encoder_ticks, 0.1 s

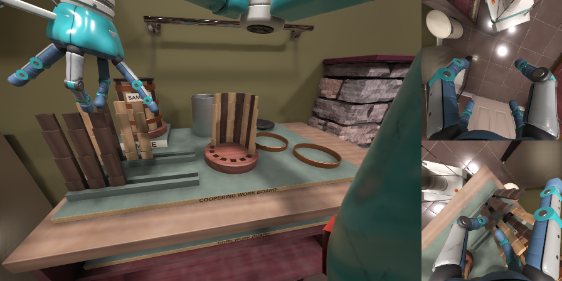R joints 83 49 -65 107 -90 82 -69, 456 -106 205, 14 21 -97, 82 -58 -1, 20, tips 0 -17 123, 97 0 108, 0 17 123, -96 0 108. L joints 82 100 -58 130 -65 94 -101, 314 359 282, 1 -1 -100, -89 -46 0, 102, tips 0 58 123, 58 0 123, 0 -58 123, -58 0 123. Torso joints 449. Base. Head -46 26. Camera 140 -66 254, 62 -65 -43, -72 -69 0
2997,2611,1313,3269,1022,2976,1259,20,0,-17,123,97,0,108,0,17,123,-96,0,108,2981,3186,1388,3523,1312,3119,896,102,0,58,123,58,0,123,0,-58,123,-58,0,123,449,0,0,2048,1522,2341

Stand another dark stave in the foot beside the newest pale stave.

2982,2608,1304,3275,1004,2963,1262,16,0,-14,123,96,0,108,0,13,123,-96,0,109,2981,3186,1388,3523,1312,3119,896,102,0,58,123,58,0,124,0,-58,124,-58,0,124,449,0,0,2048,1522,2341
